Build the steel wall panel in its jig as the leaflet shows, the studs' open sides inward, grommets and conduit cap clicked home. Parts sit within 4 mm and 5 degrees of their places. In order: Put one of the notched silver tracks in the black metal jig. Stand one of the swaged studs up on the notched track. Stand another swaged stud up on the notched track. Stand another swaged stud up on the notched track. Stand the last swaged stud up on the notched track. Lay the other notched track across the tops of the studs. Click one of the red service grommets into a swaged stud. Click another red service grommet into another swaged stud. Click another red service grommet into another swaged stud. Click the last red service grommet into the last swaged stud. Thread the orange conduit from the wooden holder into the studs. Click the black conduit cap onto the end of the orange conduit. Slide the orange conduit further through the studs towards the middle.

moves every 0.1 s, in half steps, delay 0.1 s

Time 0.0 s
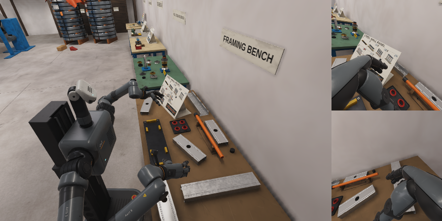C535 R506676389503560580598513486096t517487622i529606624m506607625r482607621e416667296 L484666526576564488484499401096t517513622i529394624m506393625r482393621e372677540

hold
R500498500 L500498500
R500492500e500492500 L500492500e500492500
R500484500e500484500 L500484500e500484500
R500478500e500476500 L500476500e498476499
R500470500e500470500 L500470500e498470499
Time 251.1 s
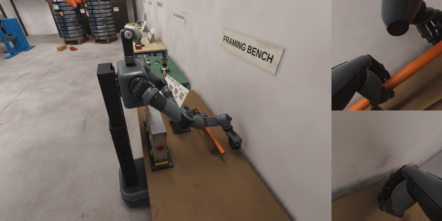C535 R614730466501600500567499426024t517525623i525566625m506566624r486543556e522650444 L570717517537593510409538481018t516472623i525438625m506437624r486438621e484661583

L500500500
R500496500
R497472498503498504500
R493446496510496508500 L500494500e505492503
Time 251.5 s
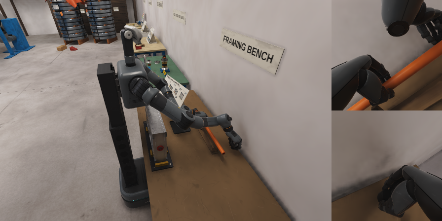C535 R614730466500600500567499426024t517525623i525566625m506566624r486543556e522650444 L570717517537593510409538481018t516472623i525438625m506437624r486438621e484661583

R487434491517494514500t505532489i499482494m500484493 L497470501e508488511
R481432485523492520500t505536486i498480493m500482492 L496440503499500502500e509486521
R478436481528492520500t506539483i498478492m500480490 L495416509e509482530
R479446479531494517500t506541481i498477491m500480490 L491402516499500502500e510476535
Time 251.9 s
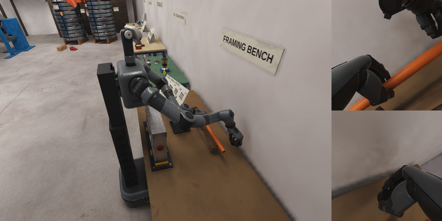C535 R611718464491599511569514429024t517525623i525566625m506566624r486543556e521644433 L569711517536593510409537481018t516472623i525438625m506437624r486438621e486659586

R479454477532498516500 L487398523499500502500e507474541
R481458473533500514500 L485400528498500503500e505476541
R480462471534500512500 L482402533500500504500e500476541
R479462468536500509500 L480404539500500504500e498476540
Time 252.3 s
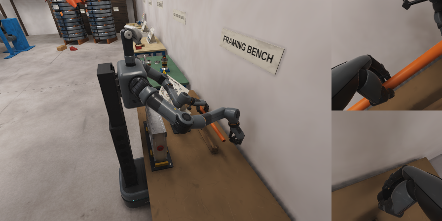C535 R607707460480592533568537437024t518526623i525566625m506566624r486543556e516638422 L567690522534594509408535481018t516472623i525438625m506437624r486438621e487654594

R476464464536502506500 L479404541499500506500e498474540
R475466459535504503500 L478404540499500506500e499472538
R472466455534504501500 L478404540500500504500e499472534
R468466450536504497500 L479406538500500504500e501474528
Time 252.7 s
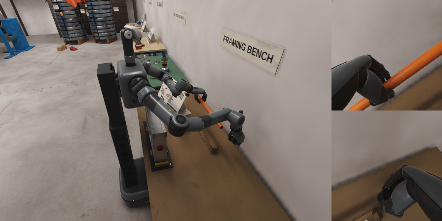C535 R602699453477579556565555448024t518526623i525566625m506566624r486543556e509634412 L562669530531595508407532481018t516472623i525438625m506437624r486438621e487648603

R460464444534502492500 L483418531498500503500e503476520
R453462435533498486500 L487436523498500503500e505480512
R446464432526494482500t504540481 L493464512
R443466434521492479500
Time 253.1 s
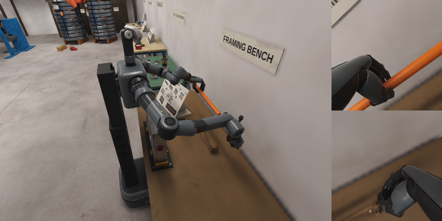C535 R594691442482564575569562463024t518526623i525566625m506566624r486543556e496628401 L558652537528596506406529481018t516472623i525438625m506437624r486438621e487644608

R439468437516488479500
R439470441512486482500
R446474449514488487500
R456480460515490494500
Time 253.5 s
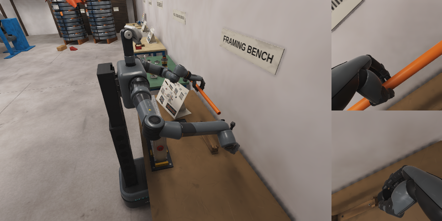C535 R581683428486557581580554476024t517526623i525566625m506566624r486543556e480619393 L558651537528596507406528481018t516472623i525438625m506437624r486438621e487643608

R475490475508494498500
R491496491
R498500499502498501500t505538484i498478492m500481491
Rt503531489i499482494m500484493r500500499
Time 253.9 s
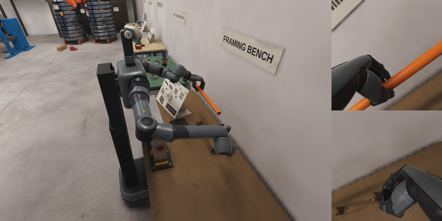C535 R575680423484553583583553482024t517526623i525566625m506566624r486543556e474620392 L558651537528596507406529481018t516472623i525438625m506437624r486438621e487643608

Rt503529490i499483495m500485494
hold
B494500500
B484500500
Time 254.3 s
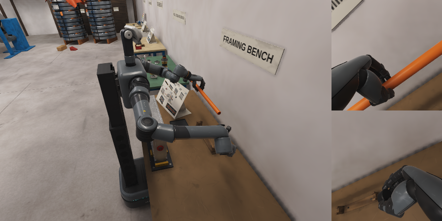C535 R575680423483552584583553483024t517525623i525566625m506566624r486543556e474621392 L558651537528596507406529481018t516472623i525438625m506437624r486438621e487643608

B472500500
B462500500
B452500499
B445500499
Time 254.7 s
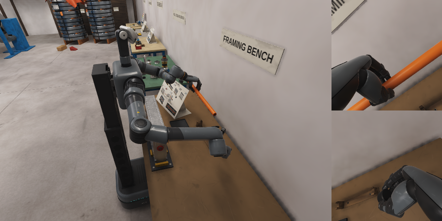C535 R565681420483552584583554484024t517525623i525566625m506566624r486543556e464621389 L549651535527596507406528481018t516472623i525438625m506437624r486438621e476643605

B439500500
B435500500
B433500500
B435500500
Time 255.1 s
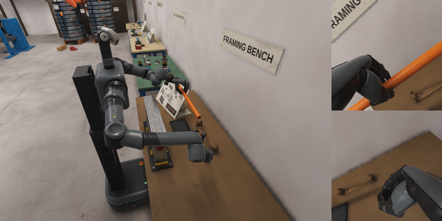C535 R540680413483552584583553483024t517525623i525566625m506566624r486543556e439621382 L523651527528596507406528481018t516472623i525438625m506437624r486438621e452643598

B438500500
B442500500
R503502502 B449500500
B458500500
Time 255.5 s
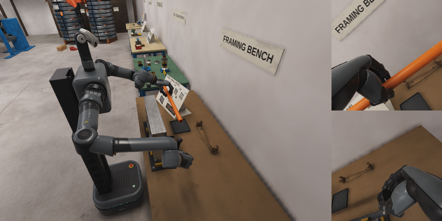C535 R513680405483552584583553483024t517525623i525566625m506566624r486543556e413621375 L496650520528596507406529481018t516472623i525438625m506437624r486438621e426643590

B468500500
B478500500
B490500500
hold
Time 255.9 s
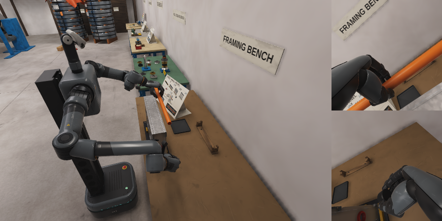C535 R498680401484552584583553483024t517525623i525566625m506566624r486543556e398621370 L481650516528596507406529481018t516472623i525438625m506437624r486438621e411643586

hold
R489524491499504493500 L500502530 B500500500
R468542480497508485500 L489502558
R455552475496514477500t504532489i499482494r500500501 L482502582
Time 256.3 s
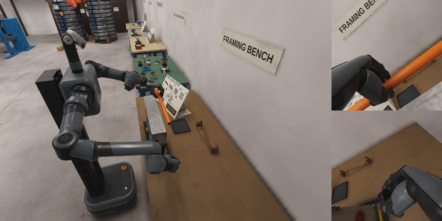C535 R498683400485553584584551482024t517525623i525566625m506566624r486543556e396621370 L482651518527596507406528481018t516472623i525438625m506437624r486438621e409643588

R453556474495518472500 L483504596498502499500e428496572
R455558478493522471500t504536486i498480493m500483492 L488512603496500500500e419492572
R459556484493522471500t505540483i498478492m500481491 L490516604e415492563
R456556489492522473500t505541482i498477491m500480491 L489516602496494500500e414490553
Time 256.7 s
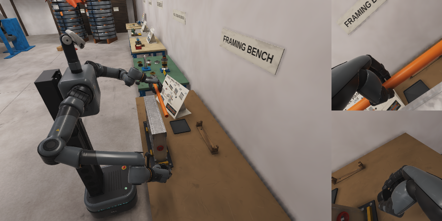C535 R489695395506557582589534469024t517525623i525566625m506566624r486543556e380627370 L479653537528596505406528481018t516472623i525438625m506437624r486438621e394643602

R450556491492522473500 L488518601495492502500
R445556499490522472500 L486520600496492500500
R440558510489522474500 L487524598494492499500
R434558525488520477500 L487528598494490499500
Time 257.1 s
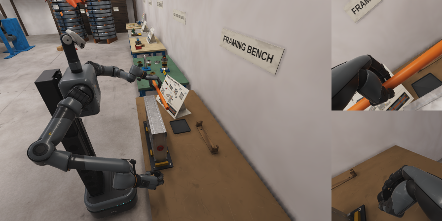C535 R479707393531559574588512453024t516525623i525565625m506566624r486543556e364635374 L476657559527596503407527476018t516472623i525438625m506437624r486438621e376641613

R430558539487518479500 L485532597494488499500e424474522
R431552555486512483500 L483534596495488497500
R432544565486508488500 L482536595495488497500
R439536574488502493500t506539484i498479492m500481492 L480538594497490498500
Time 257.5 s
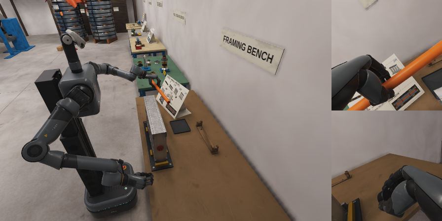C535 R465719401549560563581494442024t516525623i525565625m506566624r486543556e351639380 L473664580528596500409527467018t516472623i525438625m506437624r486438621e359636617

R444530581490498497500t505532488i499482494m500485493r500500499 L478540593497490498500
R450522587493496501500t504530489i499483494m500486494 L474544588497492496500e444478501
R452516590495494502500 L470548586497492496500
R459510591495492502500 L468548583499494497500
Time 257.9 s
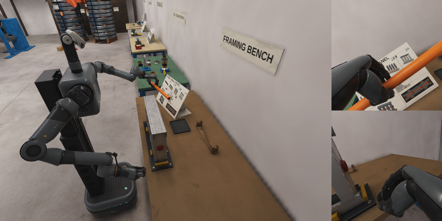C535 R452726418552563558581486443024t517525623i525566625m506566624r486543556e346639383 L469673600530595500412527460018t516472623i525438625m506437624r486438621e346631618

R462506593496490500500r500500501 L464552581502496497500
R467502596498488499500 L462554577502500497500
R469500597500488500500 L458556573503502495500
R473498599501490498500 L452560570506506497500
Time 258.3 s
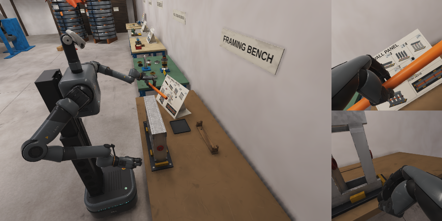C535 R444727438548565559585484449024t517525623i525566625m506566624r486543556e345642385 L461684618532595500414529459018t516472623i525438625m506437624r486438621e336631616

R475494598502490497500e490534531 L447564562508510498500
R480492599502490492500e487536536 L443564553511516497500
R482490599503492490500 L440564542515520497500
R484490599504492489500 L452552517514520499500
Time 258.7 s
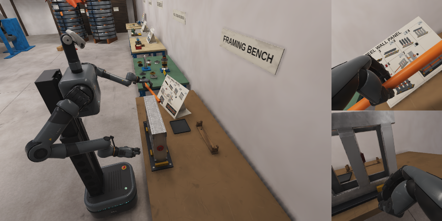C535 R438726460545563563588482455024t517525623i525566625m506566624r486543556e343649391 L450697632535594503412534468018t516472623i525438625m506437624r486438621e327634612

R487490598507494488500 L466534495510516499500
R490488600507496483500 L485518490505510498500
R492486601506496481500 L496506495
R495488600506498481500
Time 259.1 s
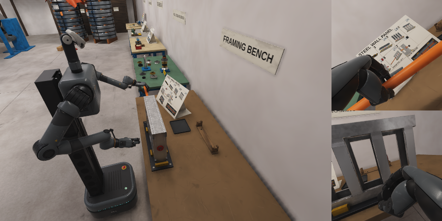C535 R436724482549556567587474458024t517525623i525566625m506566624r486543557e342659401 L442706633536593507409537482018t516472623i525438625m506437624r486438621e322639608

R496488598504500480500 L500498500
R496488585503502481500
R496492564502502485500
R498496533
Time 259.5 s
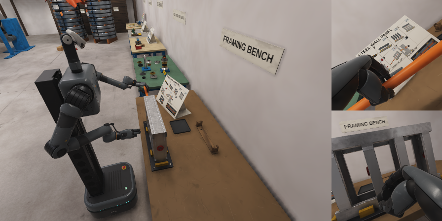C535 R435721504556546569582463457024t517525623i525566625m506566624r486543557e346669413 L442706633536593507409537482018t516472623i525438625m506437624r486438621e322639608

R499498511
hold
hold
hold
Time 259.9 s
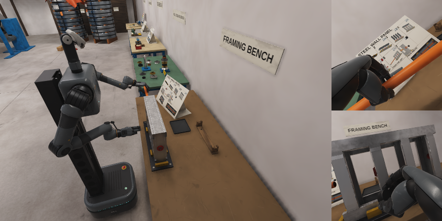C535 R435720508558544568581460457024t517525623i525566625m506566624r486543557e348671416 L442706633536593507409537482018t516472623i525438625m506437624r486438621e322639608

hold
L500498491
L501496482
L502496480
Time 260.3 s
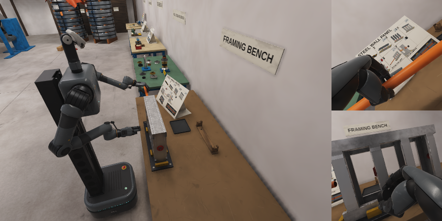C535 R435720508558544569581460457024t517525623i525566625m506566624r486543557e348671416 L443706632536593507409537482018t516472623i525438625m506437624r486438621e322639608

L500498484
L500498488
L499498493
hold
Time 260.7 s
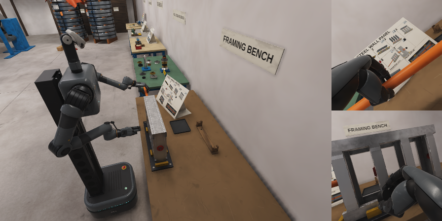C535 R435720508558544569581460457024t517525623i525566625m506566624r486543557e348671416 L443705629536593507409537482018t516472623i525438625m506437624r486438621e321640607

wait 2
L499500497
L497498496
L498498495
L501498494
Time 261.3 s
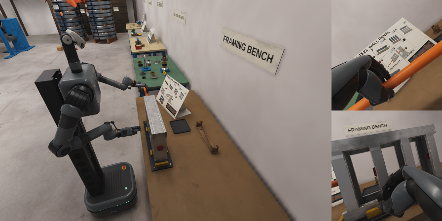C535 R435720508558544569581460457024t517525623i525566625m506566624r486543557e348671416 L442705628536593507409537482018t516472623i525438625m506437624r486438621e320640607

L503500490
L502498488
L503498486
L502498488
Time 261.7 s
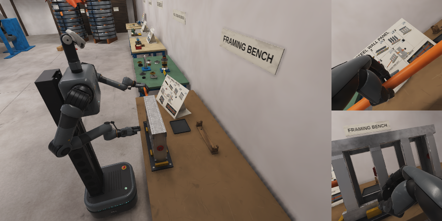C535 R435720508558544569581460457024t517525623i525566625m506566624r486543557e348671416 L443705627536593507409537482018t516472623i525438625m506437624r486438621e320640607

hold
L499500497
hold
hold
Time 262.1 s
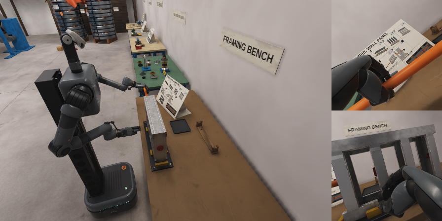C535 R435720508558544569581460457024t517525623i525566625m506566624r486543557e348671416 L443705625536593507409537482018t516472623i525438625m506437624r486438621e320641606

L507498474
L512498449
L515498440
R501500498 L514498437
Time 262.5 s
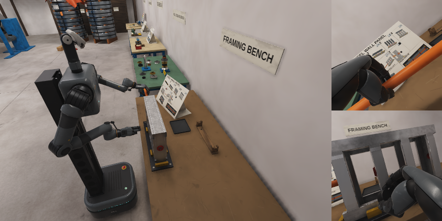C535 R435720508558544569581460457024t517525623i525566625m506566624r486543557e348671416 L445705618536593507409537482018t516472623i525438625m506437624r486438621e320643605

L518498423e508524490
L521498413e511530488
L516498429498502499500
L511498451
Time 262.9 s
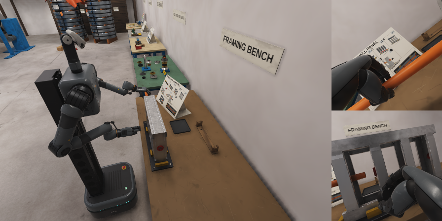C535 R435720508558544568581460457024t517525623i525566625m506566624r486543557e347671416 L449705601537593507409537482018t516472623i525438625m506437624r486438621e322649602

L506500469
L503500481
L503498486
L502498488
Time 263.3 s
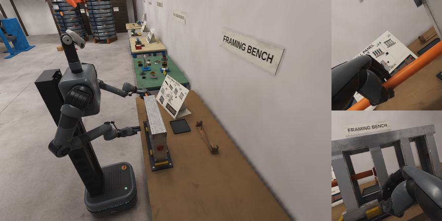C535 R435720508558544569581460457024t517525623i525566625m506566624r486543557e347671416 L450705595537593506409537482018t516472623i525438625m506437624r486438621e323653600

L502500488
L503500486
hold
hold
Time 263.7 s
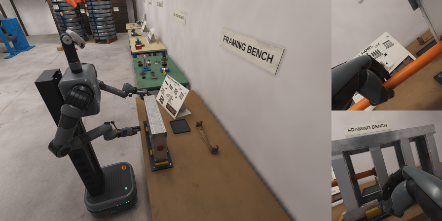C535 R435720508558544569581460457024t517525623i525566625m506566624r486543557e347671416 L451705593537593506409537482018t516472623i525438625m506437624r486438621e323654599

hold
hold
hold
L498498499
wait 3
R505498471503494499500e514490462 L507502472
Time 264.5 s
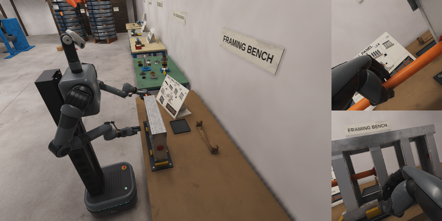C535 R435720508558544569581460457024t517525623i525566625m506566624r486543557e348671416 L450705593537593506409537482018t516472623i525438625m506437624r486438621e323654599

R511496440505486498500 L514504442502500501500
R514494412508482498500t503532489i499482494 L518500426
R516494397510480494500t503530489i499483494 L518496423500500500500
R516494392511480492500 L516498426
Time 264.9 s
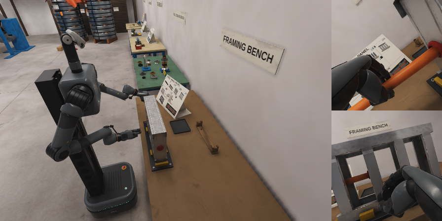C535 R437719497552541575584461463024t517525623i525566625m506566624r486543557e352667404 L453706583536593507409537483018t517472623i525438625m506437624r486438621e326660596

R519494396512482495500t504534487i499481493m500484493 L515500431e527532476
R522494398511482497500t504538484i498479492m500483492 L515500431e529532477
R525494397510480499500t505542482i498477491m500481491 L514500433e526532473
R529492397509480500500 L510498449
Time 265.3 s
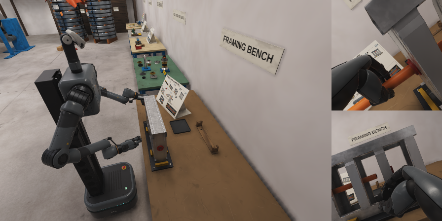C535 R440718474542533585587460472024t516525623i525565625m506566624r486543557e365654384 L456706567536593507409537482018t516472623i525438625m506437624r486438621e332668590

R536490399509480505500 L506498469
R542488404505480507500 L502500488
R546484409504480509500t506539484i498479492m500482492
R554480411504480509500t505532488i499482494m500485494r500500499
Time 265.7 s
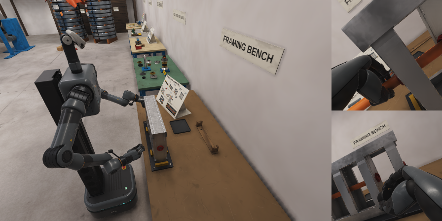C535 R447715452526529592592464485024t516525623i525565625m506566624r486543557e380640374 L458706559536593507409537483018t516472623i525438625m506437624r486438621e335671586

R561480415501480510500t505530489i499483494m500486494 L500500500
R567478420500478512500
R571474425499478511500
R576472432497480510500
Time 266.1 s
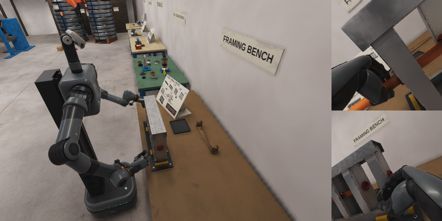C535 R459711434509529595596471500024t517525623i525566625m506566624r486543556e392630371 L458706559536593507409537483018t517472623i525438625m506437624r486438621e335671586

R584470439496480511500
R590466449496480511500
R589468463494480510500
R573478488493482508500
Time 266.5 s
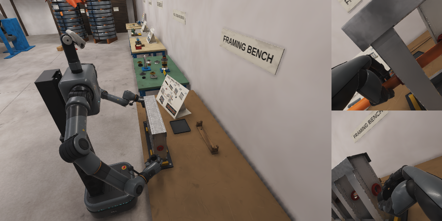C535 R476704420491532594597480516024t517525623i525566625m506566624r486543556e403629373 L458706559536593507409537483018t516472623i525438625m506437624r486438621e335671586

R551488510495488504500
R527494513499494502500
Rt503532488i499482494r500500501
hold
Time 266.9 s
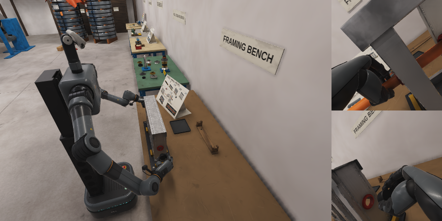C535 R488701420480534592595484527024t517525623i525566625m506566624r486543556e412632377 L458706559536593506409537483018t516472623i525438625m506437624r486438621e335671586

hold
hold
Rt504530489i499483494
Lt503478493i499513496m500507498r500503499
Lt501500500i500501500m500501500r500501500
